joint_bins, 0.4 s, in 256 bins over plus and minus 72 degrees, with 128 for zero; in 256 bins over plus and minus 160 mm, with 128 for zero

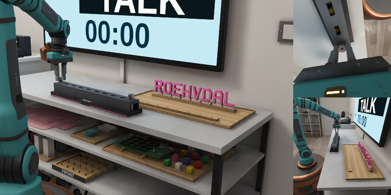R joints -60 -8 120 0 68 -53, 307 421 83, 0 0 -100, -92 -39 0, 23. Base. Camera 14 -1197 416, 40 88 -25, 91 -41 3

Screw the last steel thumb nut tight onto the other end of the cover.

128 128 128 128 128 207 1 128 128 128
